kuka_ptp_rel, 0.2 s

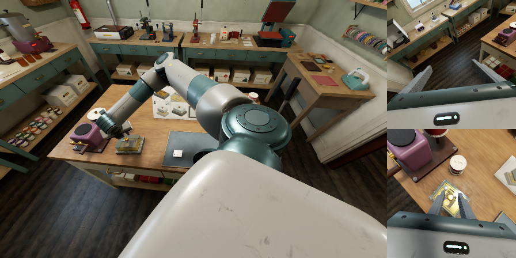R joints 84 35 -114 100 -132 70 107, 692 -243 138, 44 -21 -87, -43 -90 0, 41. L joints -24 71 77 142 -96 93 24, 412 507 556, 81 4 -59, -7 -99 -16, 128. Torso joints 930. Base. Head -59 51. Camera 94 -64 769, 32 -54 -78, -86 -51 0

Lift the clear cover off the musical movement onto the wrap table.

R: PTP_REL {A1 -0.47, A2 -0.10, A3 -0.08, A4 -0.26, A5 -0.43, A6 -0.23, A7 0.19}
